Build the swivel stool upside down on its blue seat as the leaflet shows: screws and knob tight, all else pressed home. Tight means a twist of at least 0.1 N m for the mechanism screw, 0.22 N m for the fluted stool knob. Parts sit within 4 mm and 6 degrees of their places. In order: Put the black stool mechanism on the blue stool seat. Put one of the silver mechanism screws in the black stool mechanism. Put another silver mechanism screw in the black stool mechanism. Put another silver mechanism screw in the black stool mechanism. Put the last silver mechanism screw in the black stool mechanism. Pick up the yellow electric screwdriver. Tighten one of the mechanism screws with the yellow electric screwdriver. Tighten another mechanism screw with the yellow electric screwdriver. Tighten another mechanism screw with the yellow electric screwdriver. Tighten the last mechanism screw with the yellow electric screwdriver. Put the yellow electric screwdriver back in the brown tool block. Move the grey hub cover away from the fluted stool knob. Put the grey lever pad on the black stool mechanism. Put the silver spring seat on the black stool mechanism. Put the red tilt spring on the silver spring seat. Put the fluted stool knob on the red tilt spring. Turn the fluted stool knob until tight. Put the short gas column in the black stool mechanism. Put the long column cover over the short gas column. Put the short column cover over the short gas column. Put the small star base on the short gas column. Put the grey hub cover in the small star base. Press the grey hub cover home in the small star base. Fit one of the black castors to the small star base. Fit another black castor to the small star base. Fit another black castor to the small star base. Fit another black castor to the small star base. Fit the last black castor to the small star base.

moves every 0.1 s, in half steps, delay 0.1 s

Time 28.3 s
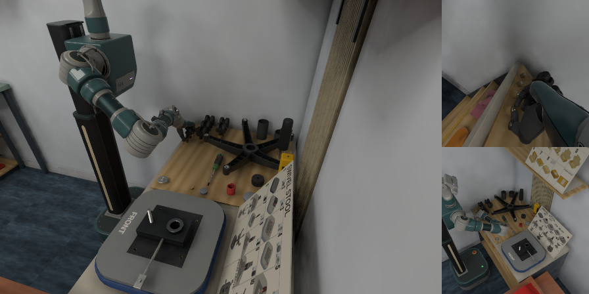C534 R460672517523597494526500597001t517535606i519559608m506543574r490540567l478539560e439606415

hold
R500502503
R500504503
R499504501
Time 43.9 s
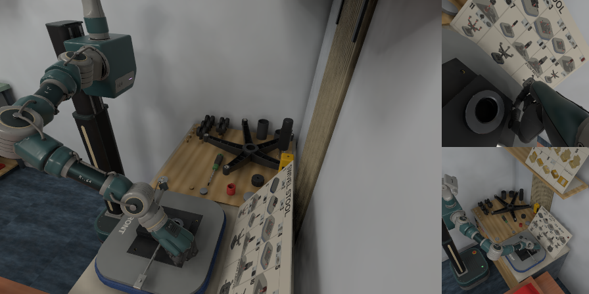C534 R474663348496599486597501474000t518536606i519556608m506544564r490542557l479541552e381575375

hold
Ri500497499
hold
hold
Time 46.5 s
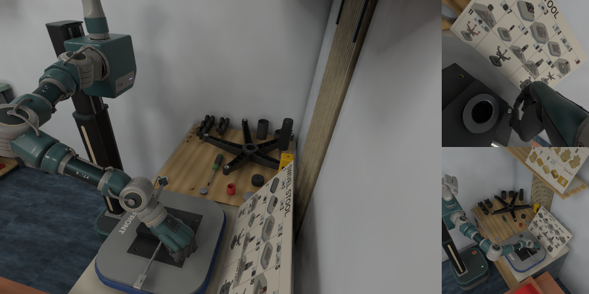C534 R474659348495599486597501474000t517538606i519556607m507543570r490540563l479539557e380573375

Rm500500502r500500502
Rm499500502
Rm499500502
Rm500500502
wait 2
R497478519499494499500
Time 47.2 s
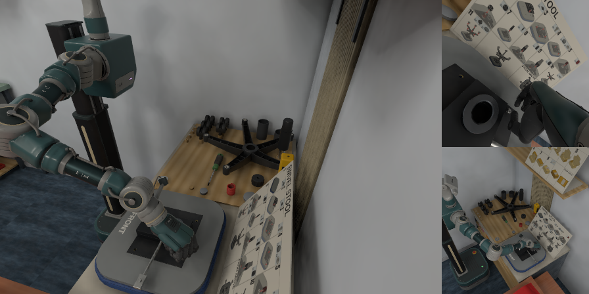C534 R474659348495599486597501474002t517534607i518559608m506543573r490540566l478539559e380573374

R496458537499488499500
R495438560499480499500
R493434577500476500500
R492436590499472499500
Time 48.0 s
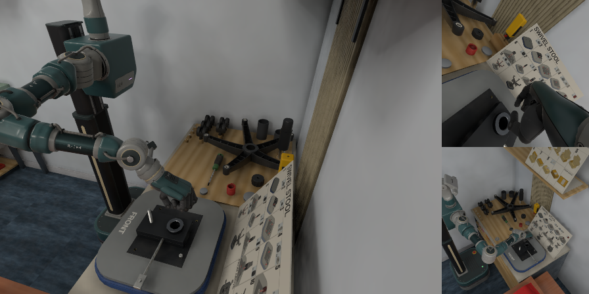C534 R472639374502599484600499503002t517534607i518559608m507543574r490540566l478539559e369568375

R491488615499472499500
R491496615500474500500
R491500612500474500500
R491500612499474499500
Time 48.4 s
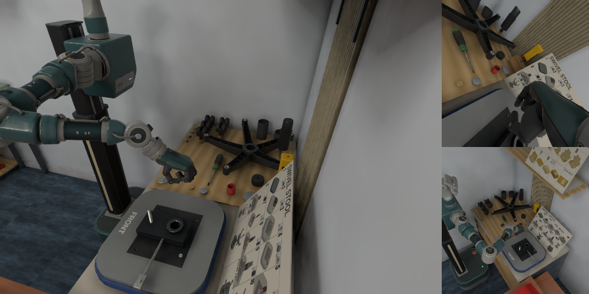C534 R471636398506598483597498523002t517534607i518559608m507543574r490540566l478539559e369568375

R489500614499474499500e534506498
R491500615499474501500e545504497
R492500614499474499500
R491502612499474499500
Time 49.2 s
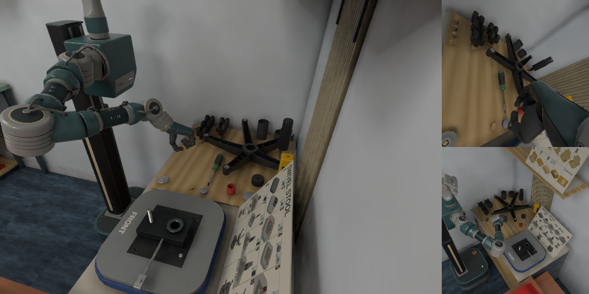C534 R468637446513598485581498558002t517534607i518559608m507543574r490540566l478539559e391575376

R491516612499474499500e591528530
R491520612497474500500
R489522611497474500500
R491526610499474499500
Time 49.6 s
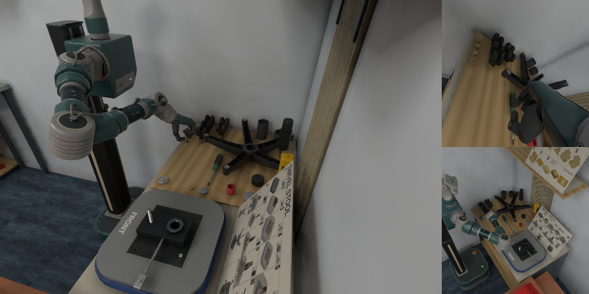C534 R467640469517598486568499573002t517534607i518559608m507543574r490540566l478539559e411582382

R489530608499474499500
R489530608499474499500e576538568
R492528608499472499500e572532572
R492530608499472499500e567530578
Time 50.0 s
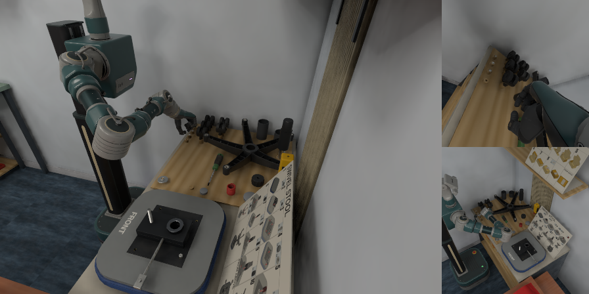C534 R465646489519597488555499583002t517534607i518559608m507543574r490540566l478539559e429591396

R490530607499474499500e560530583
R490530607500474497500e553528585
R490532601501476499500e544526582
R492546578500482500500
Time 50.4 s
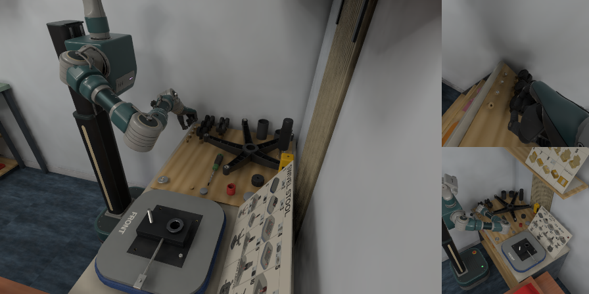C534 R464652512522597491538500593002t517534607i518559608m507543574r490540566l478539559e443597414

R494556551500488500500
R497556524
R497546506
R497528500
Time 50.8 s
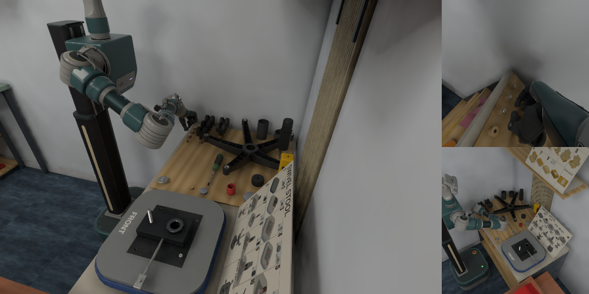C534 R462662527523597493526500597002t517534607i518559608m507543574r490540566l478539559e446604425

hold
hold
hold
hold
hold
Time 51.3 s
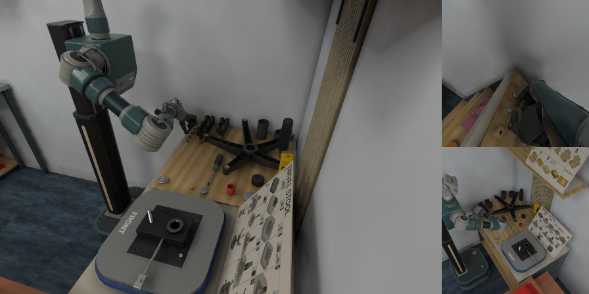C534 R462667527524597494526500597002t517534607i518559608m507543574r490540566l478539559e445606425

hold
hold
hold
R500502500
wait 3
R502510504499498499500
R506520505
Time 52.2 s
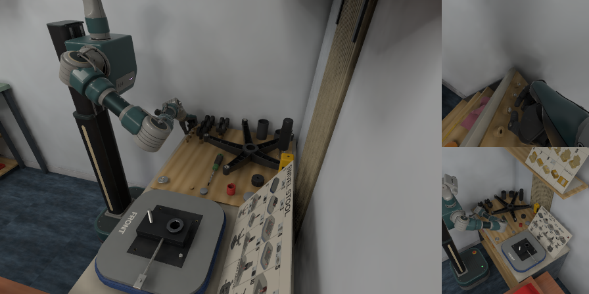C534 R462667527524597494526500597002t517534607i518559608m507543574r490540566l478539559e445606425

R507524504
R504520501
hold
hold
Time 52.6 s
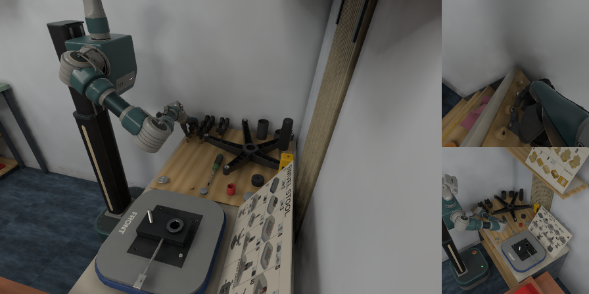C534 R464672527524597494525500597002t517534607i518559608m507543574r490540566l478539559e444608426

hold
Rt500505500
hold
hold
Rt500499499i500498499
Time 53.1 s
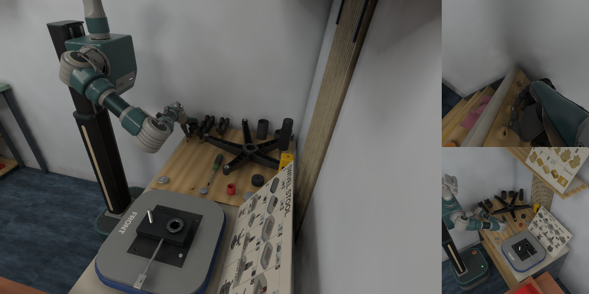C534 R464672527524597494525500597000t517537607i518560608m507543574r490540566l478539559e444608426

Rt501501498i501496498m500500498r500501498l501500498
R499502504m500500497r500500497
Rm500500497r500500497l501500497
Rm500500497r500500497
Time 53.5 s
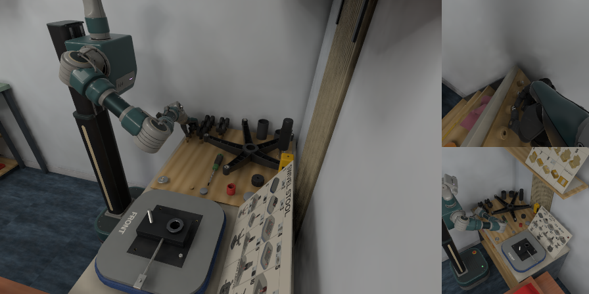C534 R464672527524597494525500597000t518537606i519557607m507543572r490540564l479539558e444608426

Rm500500497r500500497l500500498
Rt500503499m500500497r500500497l500500498
Rm500500497r500500497l500500498
Rm500500497r500501498l500501498
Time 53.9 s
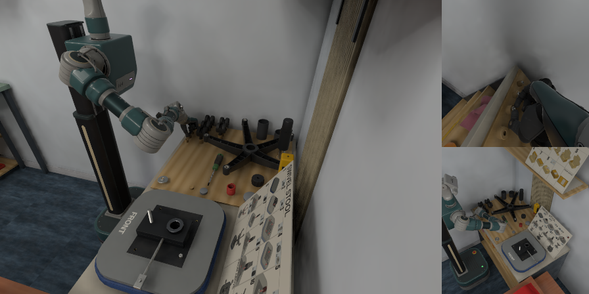C534 R464672527524597494525500597000t518537606i519557607m507543568r490540561l479539555e444608426

Ri500497499m500501498
Rm500501498r500501499l500501499
hold
Rr499501499l500501499
hold
R499494501
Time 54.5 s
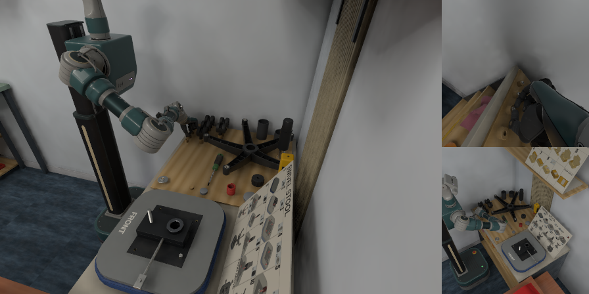C534 R464672527524597494525500597000t517537606i519557607m507544564r490541558l478541553e444608426

R499484501
R500474503500500500500
R500472503
R500468500
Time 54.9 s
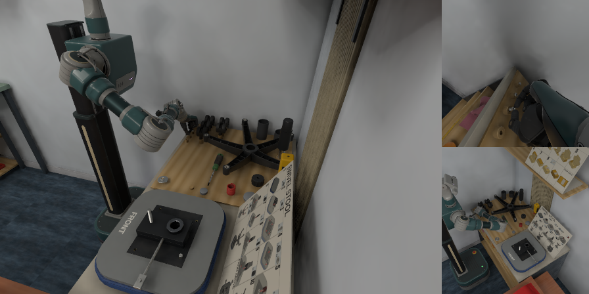C534 R464669527524597494525500597000t517537606i519557607m507544564r490542558l478542552e445607425

R500464494e512472492
R501460484500506500500
R504458469500512500500
R507462444501518501500
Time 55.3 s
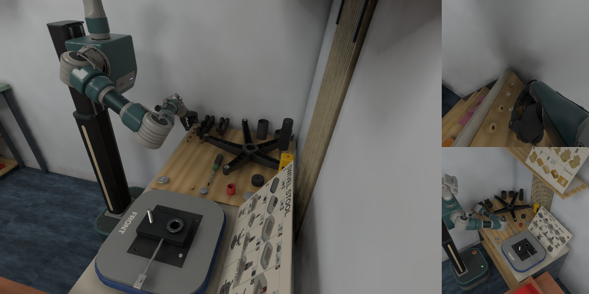C534 R464661525524597493528500596000t517537606i519557607m507544564r490542558l478542552e446602423

R511476419501524501500
R513486402501530501500
R515492396501532501500e442482421
R515492396501534501500e439478424
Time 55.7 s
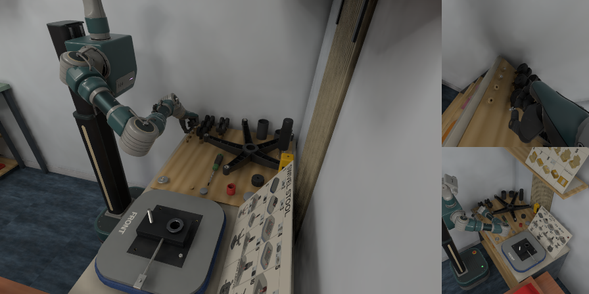C534 R466656506521597491546499589000t517537606i519557607m507544564r490542558l478542552e439599409

R515492396501534501500
R514494394501534501500
R514494394501532501500
R515492396500532500500
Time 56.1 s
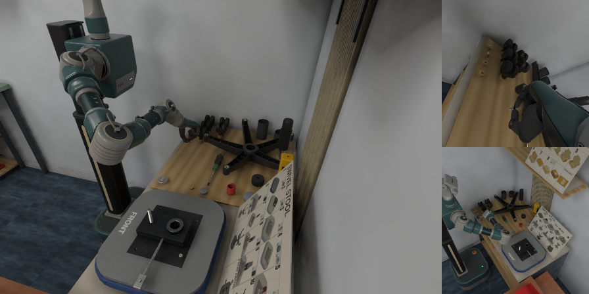C534 R470654483517598488566498575000t517537606i519557607m507544564r490542558l478542552e424595394

R515492396500534500500e432468453
R515492396501534501500e435464458
R515492396501532501500
R515490396501532501500
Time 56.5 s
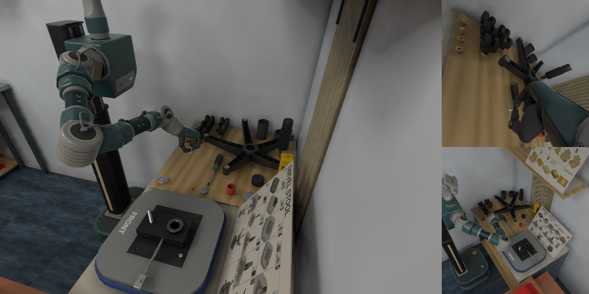C534 R473653460513598485582498557000t517537606i519557607m507544564r490542558l478542552e409589383

R515490393501534501500
R515492393501534501500
R514492394501534501500
R515492396501534501500
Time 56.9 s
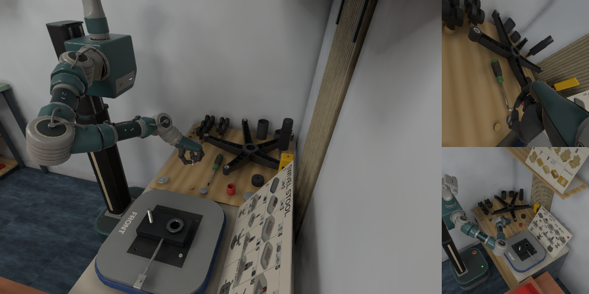C534 R476651437508598484594498535000t517537606i519557607m507544564r490542558l478542552e396583378

R515492396500532500500e465472491
R514492394500532500500
R514490394501534501500
R515490393501534501500
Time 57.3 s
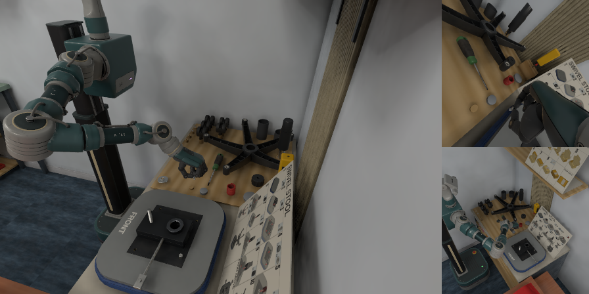C534 R479650414503599484599499511000t517537606i519557607m507544564r490542558l478542552e388578376

R517490394501532501500
R515492396500532500500
R514494397500532500500
R511510416500528500500
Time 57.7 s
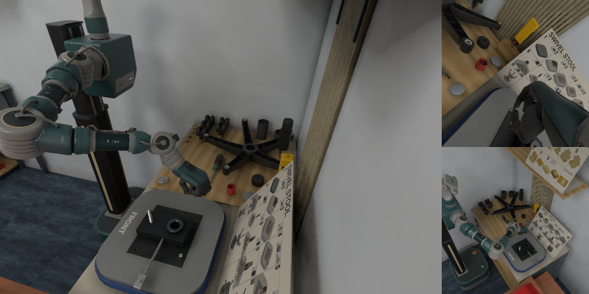C534 R483648391498599485599500486000t517537606i519557607m507544564r490542558l478542552e384576375

R507534444500518500500t501504498r500501499
R504548471500510500500
R501546490
R499532501
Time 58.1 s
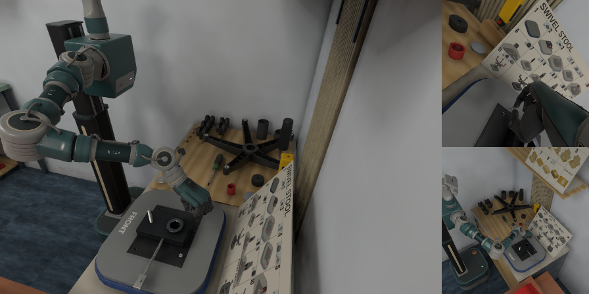C534 R484656380496599486597500474000t518537606i518557607m507544564r490542557l478542552e386578375

hold
hold
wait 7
R499500501
R496504499
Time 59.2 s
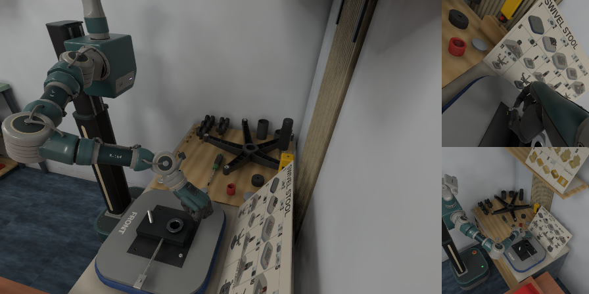C534 R484659380496599486597500475000t518537606i518557607m507544564r490542557l478542552e387579376

R493506499
R491506498
R494504500
R497504500
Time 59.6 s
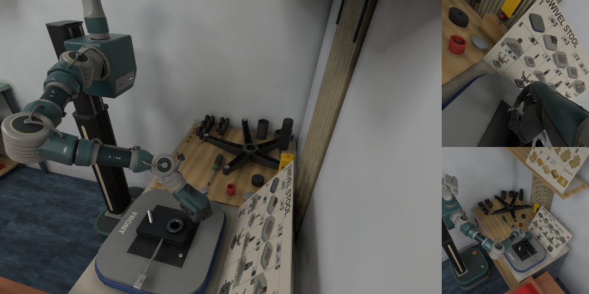C534 R483660379496599486597500475000t518537606i518557607m507544564r490542557l478542552e386579376

R499502501
R499502501499500501500
R499502501
hold
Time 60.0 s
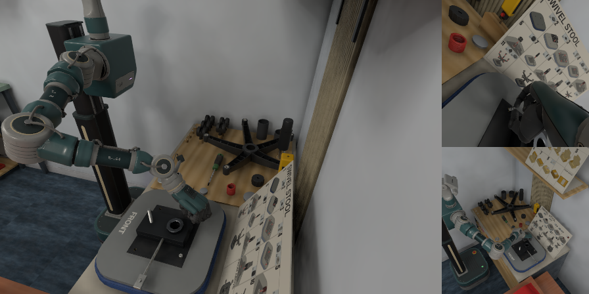C534 R483661379496599486597500475000t518537606i518557607m507544564r490542557l478542552e386580376

R499502504
R499502504
R499502504
R500502503
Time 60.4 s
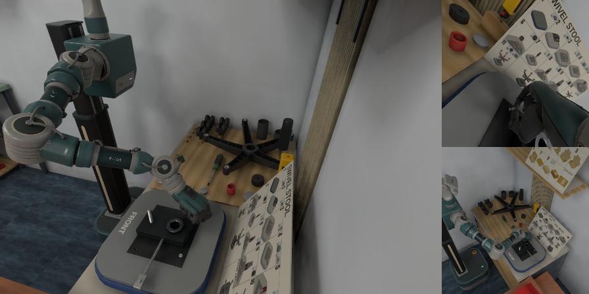C534 R483662379495599486597501475000t518537606i518557607m507544564r490542557l478542552e386580376

R499502504
R499504504e506496500
R499504504
R500502503
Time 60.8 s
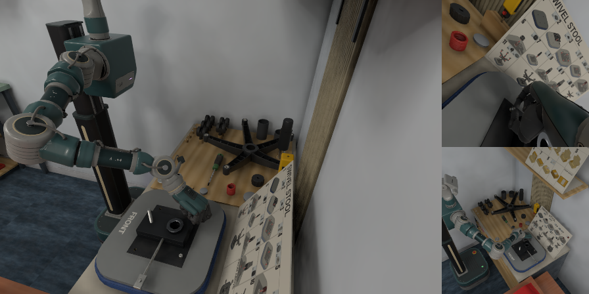C534 R483663379495599486597501475000t518537606i519557607m507544564r490542557l478542552e387580376

R499498501
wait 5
Rt500502499i500499499
Rt500501500i500499500
R500486503t500499500i500501500
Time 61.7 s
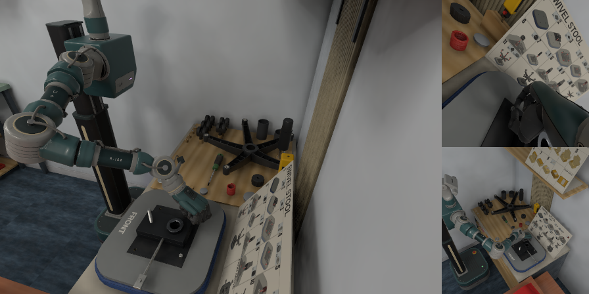C534 R482663379496599486597501475000t518537606i519557607m507544564r490542557l478542552e387580376

R500462503
R498442517500496500500i500502500m500500502r500499502l500499501
R494436543500490500500t500499500m500499505r500499504
R491450570500482500500m500499507l501498503
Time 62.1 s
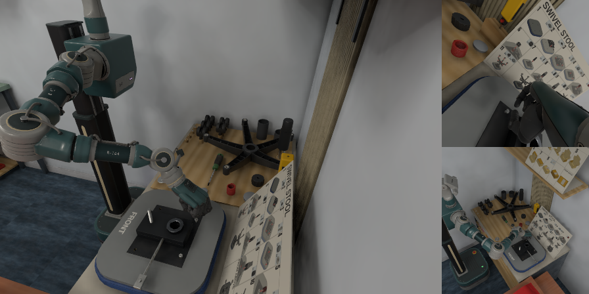C534 R483655381496599486597501476000t518536606i519558607m507544565r490542558l478541553e385577375

R488478594499474499500m500500506l501498504
R486498606499470499500m500500505r500500502l501498503
R486504611499470499500m500500502r500500502l501499503
R488502610499470499500m499500502r500500502l500500502
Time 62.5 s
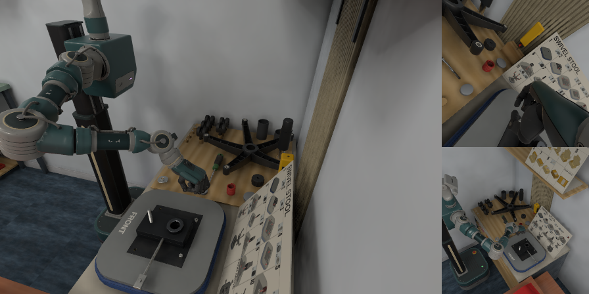C534 R480650401500599484600500495001t518535606i519559608m507543573r490541562l479538556e384577375

R488502610499470499500r500500502
R486502608497470500500r500500502l500500501e529512504
R485502610497468500500l500500501e537510506
R486500608499468499500r500500501
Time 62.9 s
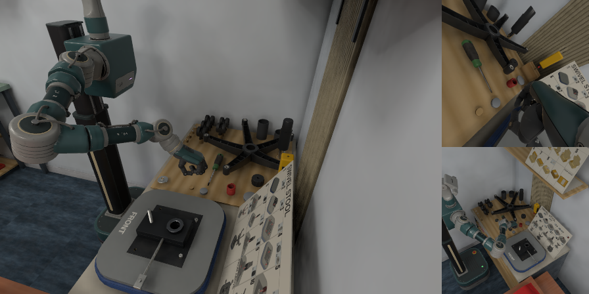C534 R478651424504598483598499518001t518535606i519559608m506543574r490541564l479538558e390580376

R485502610500470500500r500499501l500501501
R485502610500470500500
R486502608499470499500r500499501
R486502608499470499500
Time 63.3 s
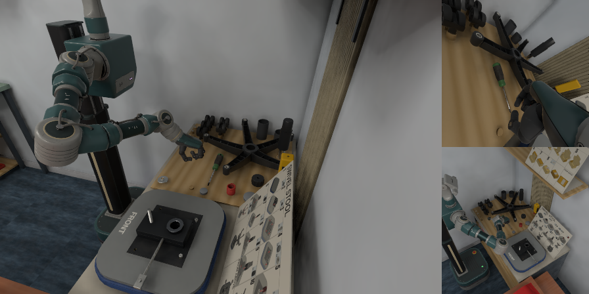C534 R476651444508598484593499537001t518535606i519559608m506543574r490540566l478539559e399585379

R486502608499470499500e564522530
R486502608499470499500
R488502610499470499500
R485502610499470499500
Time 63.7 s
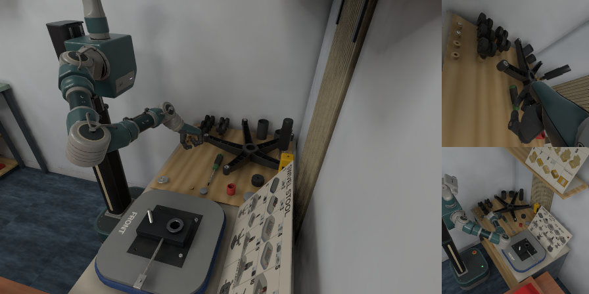C534 R474651467513598485583498556001t518535606i519559608m506543574r490540566l478539560e413590386

R486502608499470499500
R486502608499470499500e570516560
R486502608499468499500
R486500608499468499500
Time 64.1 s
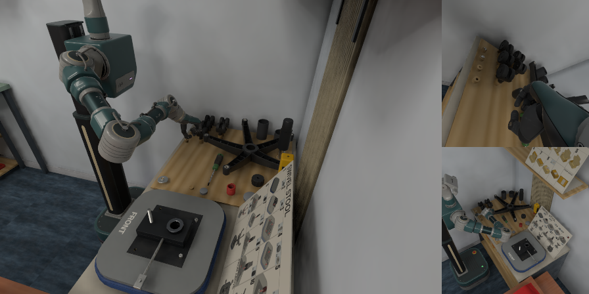C534 R471652490517598487568498573001t518535606i519559608m506543574r490540566l478539560e429596398

R485502607499470499500
R485504607499470499500
R486506606499470499500e554506583
R488510607499470499500e550502585
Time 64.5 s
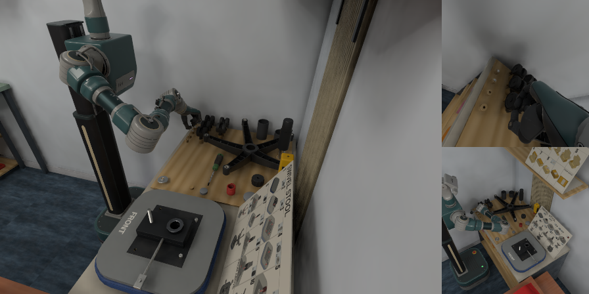C534 R468653516521597490547499588001t518535606i519559608m506543574r490540566l478539560e442599414

R487518604499470499500e542506585
R488530586499476499500e525514571
R492548560500482500500e509522551
R495556533500490500500e496526526
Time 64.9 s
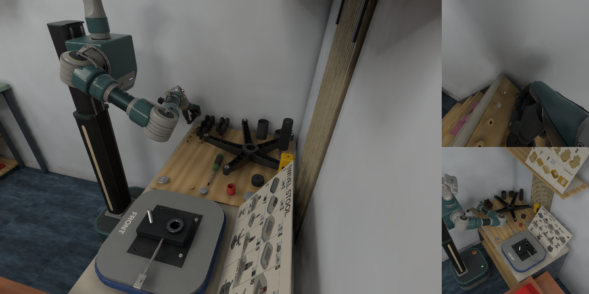C534 R466658535523597493529500596001t518535606i519559608m506543574r490540566l478539560e451601432

R496552513
R499536501501500499500
hold
R499504499
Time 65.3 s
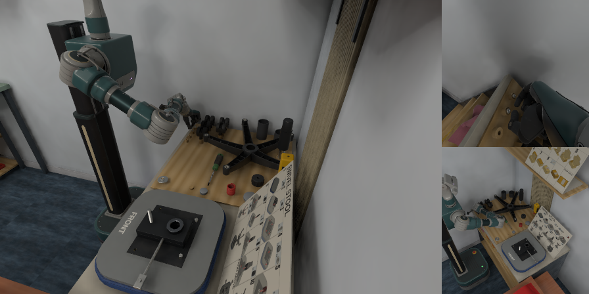C534 R466667538523597494526500597001t518535606i519559608m506543574r490540566l478539560e450606436

hold
hold
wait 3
R503510503
R504522504
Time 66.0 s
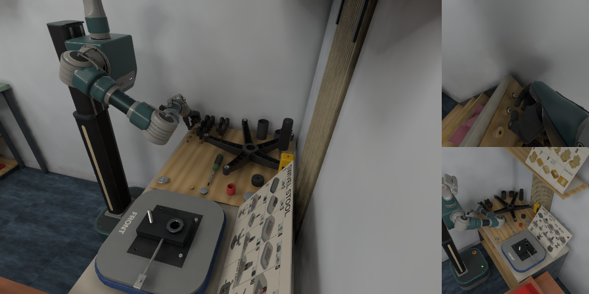C534 R466667538524597494526500597001t518535606i519559608m506543574r490540566l478539560e449607436

R503524503500498500500
R501520501
hold
R499504501
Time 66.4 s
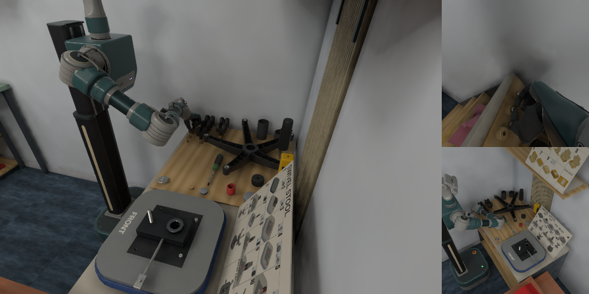C534 R467672538523597494525500597001t518535606i519559608m506543574r490540566l478539560e448608436

Rt500499501
hold
R499502501t500498502
hold
R499500501
hold
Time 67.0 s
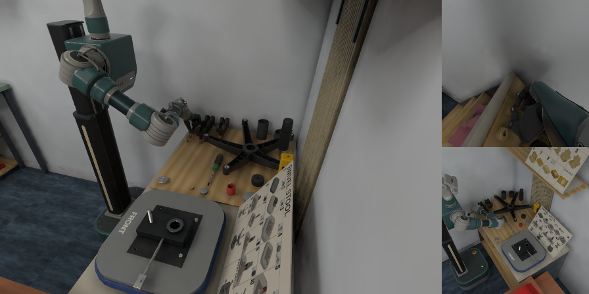C534 R467672538524597494525500597000t517536605i519559608m506543574r490540566l478539560e448609436

Rt501498502
hold
Rt501498502
Rt500501501i500498500
Rt500504501i500495501
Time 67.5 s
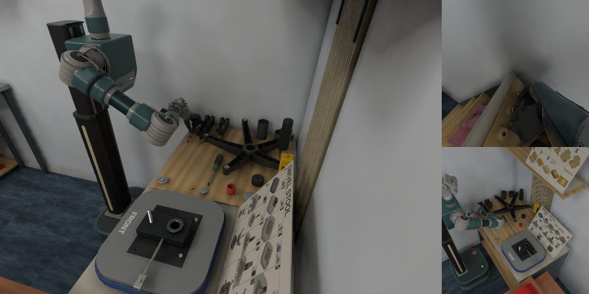C534 R467672538524597494525500597001t517535606i519559608m506543574r490540566l478539560e448608436

Ri500495500
Rt500498500i500495500
Rt501499499i501498498
Rt501502498i501496497m500500497r500501498l501500498
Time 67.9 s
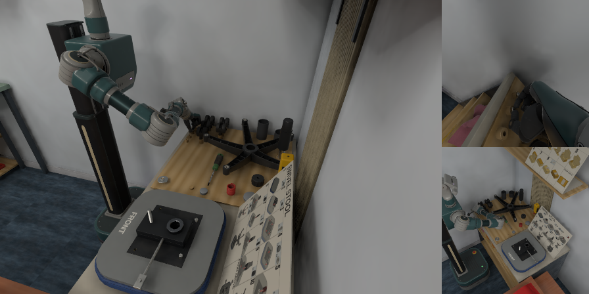C534 R466671538524597494525500597000t517537607i518556609m506543574r490540566l478539560e448608436

Rt501504498r500500497
Rm501500497r500500497l501500497
R499502501m501500497r500500497
Rm500500497r500500497l501500498
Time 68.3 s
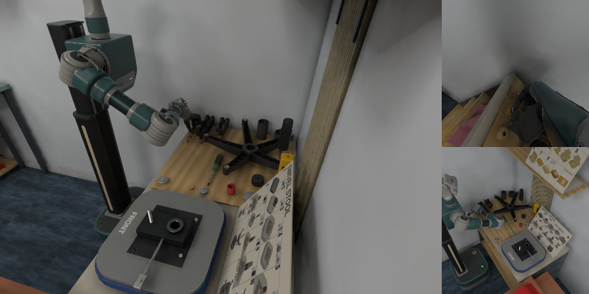C534 R467672538523597494525500597000t517536606i519556608m506543571r490540563l479539557e448608436

Ri501496498m500500497r500500497l500500498
hold
Rm500500497r500501497l500500498
hold
hold
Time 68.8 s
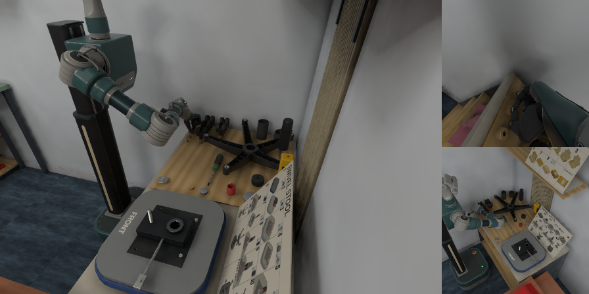C534 R467672538523597494525500597000t518536606i519556608m507543567r490540560l479539554e448608436

R499490501t500503499m500501498r500501499l500501499
R499478501
R499470501
R499470501
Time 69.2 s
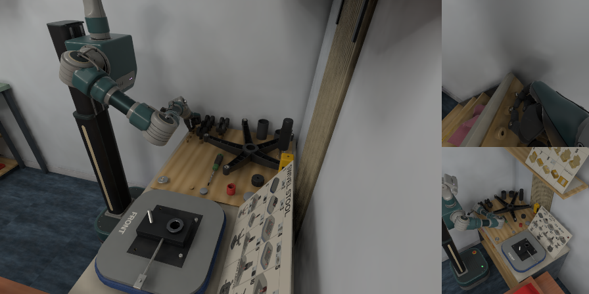C534 R467670538523597494525500597000t518536606i519556608m506544564r490541558l478540553e449608436

R500468500
R503460497500502500500e514472496
R507450490500504500500
R510442482499508501500
